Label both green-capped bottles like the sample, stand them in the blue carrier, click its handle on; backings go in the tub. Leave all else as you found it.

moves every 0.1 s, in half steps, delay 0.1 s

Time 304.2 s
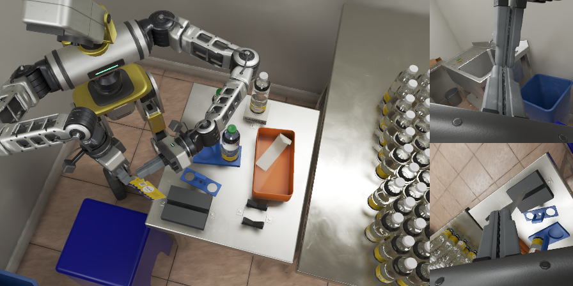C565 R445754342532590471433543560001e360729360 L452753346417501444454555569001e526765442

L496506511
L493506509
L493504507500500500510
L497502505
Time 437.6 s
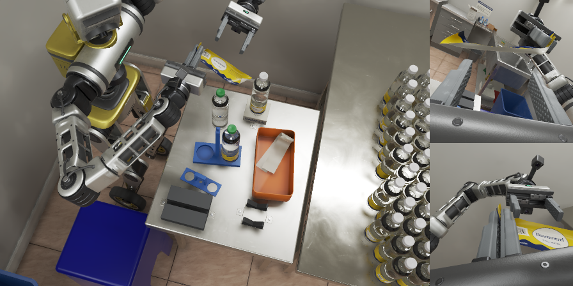C565 R492728430538500593593499462002e417749337 L511740442463500407409478536070e495750555

L477498510490502475500
hold
hold
L502500500500500502500
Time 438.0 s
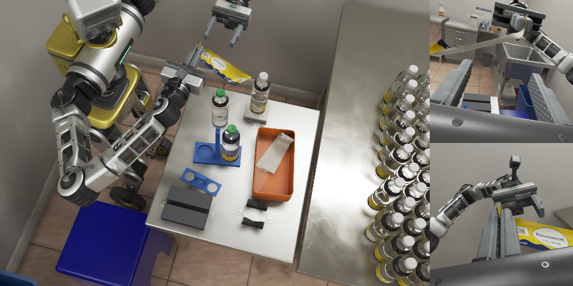C565 R492727430538500593593500462002e417749337 L505740445463500407407501537070e493752559

R500500500500500502500
R502498500503500508500
R506496499506500515500
R508494497510500525500
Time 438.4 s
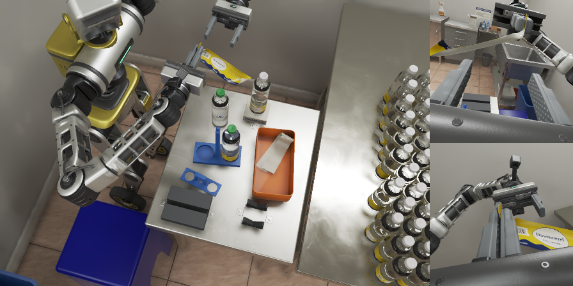C565 R492727430538500593593502462002e417748337 L505740445463500407407500537070e493752559

R510492497513500532500 L500502498500500500480
R511490494516500536500 L497500494
R511490494516500536500 L494500489
R512490496516500536500 L493500483
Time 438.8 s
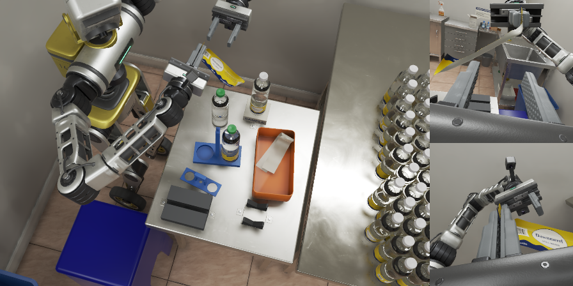C565 R494726429537500593590526464002e418746337 L505740444463500407407500537050e493752558

R510490497514500536500 L490500477
R512492496513500534500 L490500475
R511490494515500534500 L490500475
R511490494516500536500 L493500481
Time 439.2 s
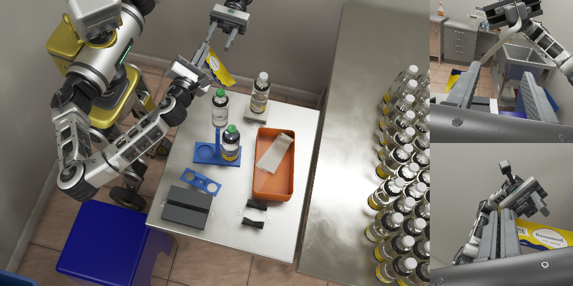C565 R497723428537500593577555469002e418743339 L503740439463500407407500537050e496751555

R510490497514500536500 L494500487
R510492498513500534500
R510492497513500534500e499480508 L500500498
R509494495512500528500e499482506
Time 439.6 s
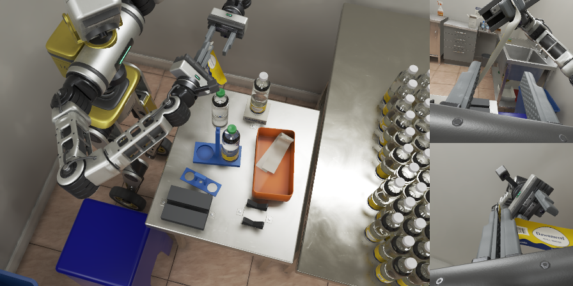C565 R499722427537500593562574475002e419740340 L502740437463500407407500537050e496751554

R506494497509500521500
hold
hold
R502500500500500500500
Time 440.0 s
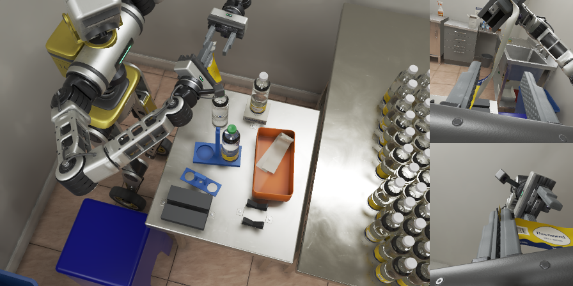C565 R500721427537500593549585480002e419737341 L502740437463500407407500537050e496751554

hold
R500500500
hold
hold
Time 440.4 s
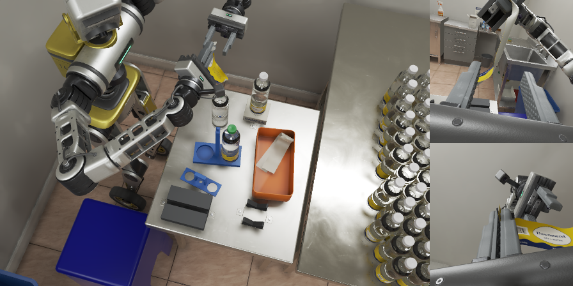C565 R501721427537500593549585480002e419737341 L502740437463500407407500537050e496751554

hold
hold
L499498494500500500484
L498496488
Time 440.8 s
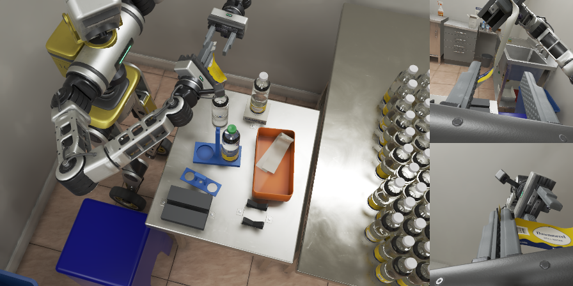C565 R500720427537500593549585480002e419737341 L502740437463500407407500537050e496751554

L497494480
L494494477
L492496475
L492498475e509488480
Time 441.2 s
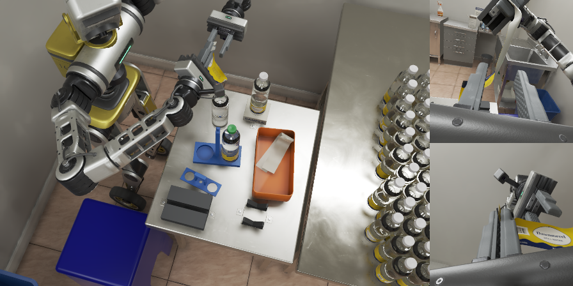C565 R500720427537500593549585480002e419737341 L501739432463500407407500537034e499750550

L490500475
L490500477
L491500483
L496500486
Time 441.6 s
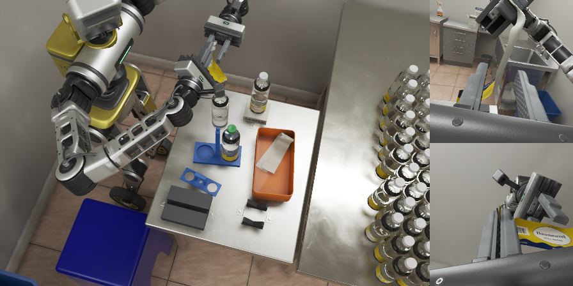C565 R500720427537500593549585480002e419738341 L499739427463500407407500537034e500748547

hold
L500500498
L500500500500500500488
hold
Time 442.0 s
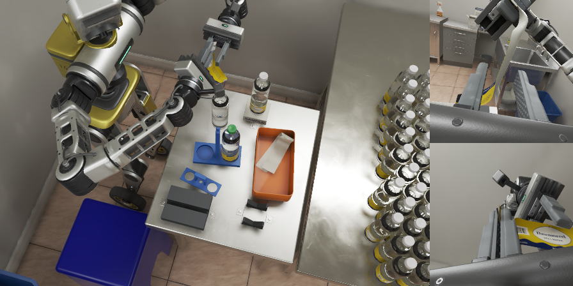C565 R500720427537500593549585480002e419738341 L499739426463500407407500537034e501748546

hold
hold
L500500500500500500492
hold
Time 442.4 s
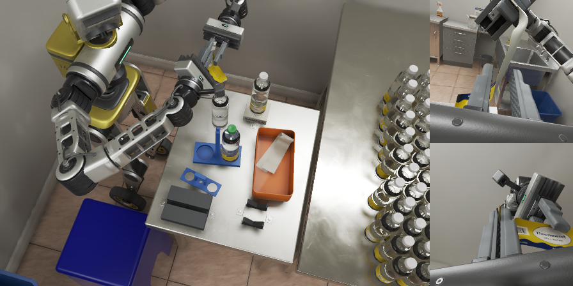C565 R500720427537500593549585480002e419738341 L499739426463500407407500537013e501748546

L500500500500500500495
hold
L500500500500500500497
hold
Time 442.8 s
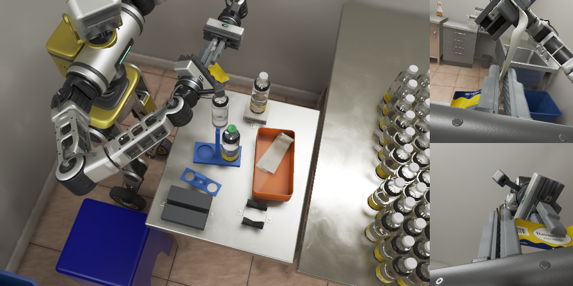C565 R500721427537500593549585480002e419738341 L499739426463500407407500537002e501748546

hold
hold
hold
hold
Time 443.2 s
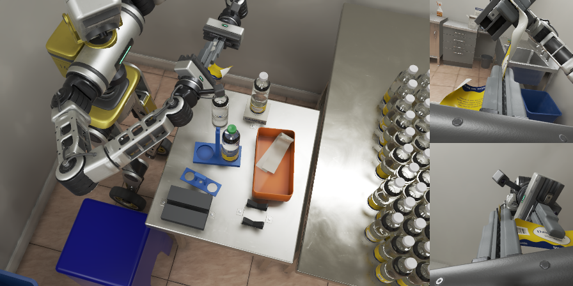C565 R500721427537500593549585480002e419738341 L499739426463500407407500537002e501748546

hold
hold
hold
hold
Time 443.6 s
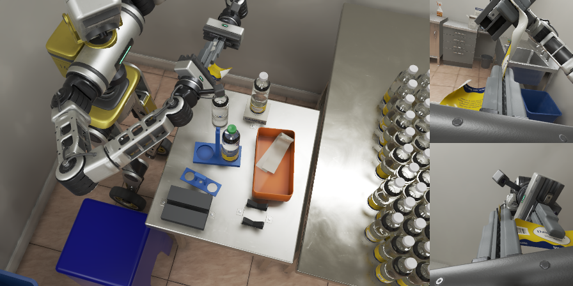C565 R500721427537500593549585480002e419738341 L499739426463500407407500537002e501748546

hold
hold
hold
hold
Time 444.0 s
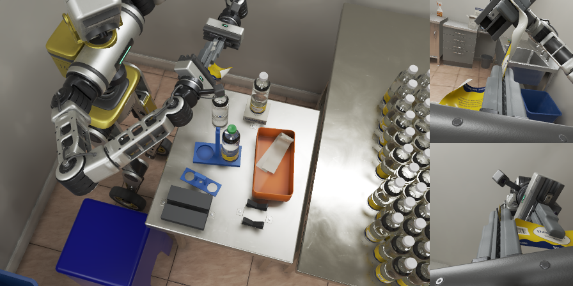C565 R500721427537500593549585480002e419738341 L499739426463500407407500537002e501748546

hold
hold
hold
hold
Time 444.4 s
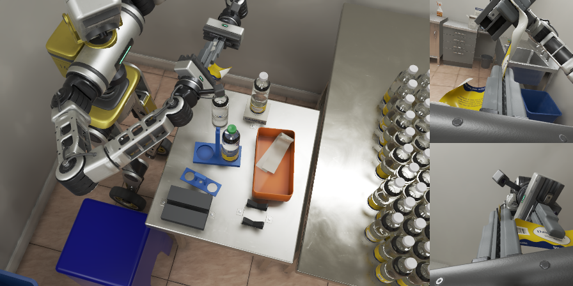C565 R500720427537500593549585480002e419738341 L499739426463500407407500537002e501748546

hold
hold
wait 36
R500498500497500492500
R500498500493500483500
